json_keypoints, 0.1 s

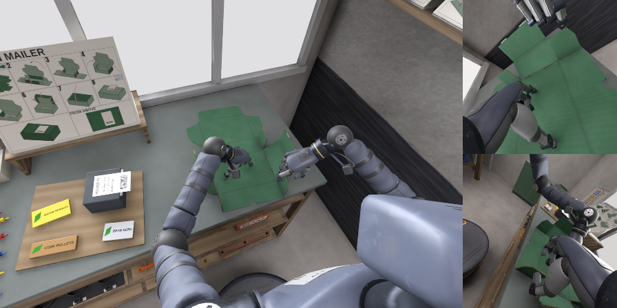R 438 -138 86, 0 15 -99, -2 99 15, 24, tips 17 20 107, 17 74 108, 6 43 74, -10 41 66, -21 39 59. L 553 2 12, 0 2 -100, -28 96 1, 72, tips 15 12 122, 15 -108 123, 6 -43 74, -10 -40 66, -22 -39 59. Base. Camera 93 216 810, 55 -21 -81, -27 -96 7
{"right": {"points": [438.0, -155.8, 205.1, 438.0, -160.0, 83.2, 437.2, -116.6, 89.6], "thumb": [16.6, 19.6, 106.7], "index": [16.7, 73.8, 107.7], "middle": [6.4, 43.3, 74.1], "ring": [-9.6, 40.6, 66.2], "little": [-21.0, 38.7, 59.3]}, "left": {"points": [552.8, 0.0, 132.1, 540.2, 46.1, 12.7, 566.0, -42.3, 11.4], "thumb": [15.2, 11.5, 122.4], "index": [15.2, -107.7, 122.9], "middle": [6.5, -43.3, 74.3], "ring": [-9.7, -39.9, 66.0], "little": [-21.7, -39.5, 59.2]}, "base": [0.0, 0.0, 0.000]}

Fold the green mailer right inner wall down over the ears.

{"right": {"points": [440.2, -156.6, 203.8, 439.9, -160.6, 81.9, 439.2, -117.2, 88.3], "thumb": [16.7, 19.4, 106.7], "index": [16.7, 73.7, 107.7], "middle": [6.4, 43.3, 74.2], "ring": [-9.6, 40.7, 65.7], "little": [-20.8, 38.6, 59.3]}, "left": {"points": [552.9, -0.7, 117.8, 539.4, 44.7, -1.2, 564.3, -41.0, -3.2], "thumb": [15.4, 7.3, 123.2], "index": [16.2, -113.9, 120.1], "middle": [6.5, -43.4, 74.9], "ring": [-9.8, -39.9, 65.5], "little": [-21.6, -39.5, 59.3]}}
